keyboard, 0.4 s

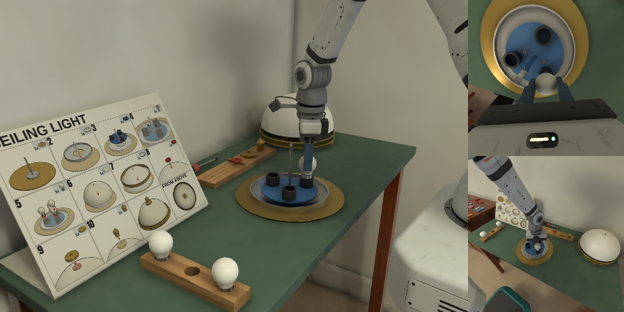R 182 413 1000, 0 100 0, 11 0 99, 41. Base. Camera 497, 0 37 93, 100 1 0

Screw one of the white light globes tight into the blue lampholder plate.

> e24 z15
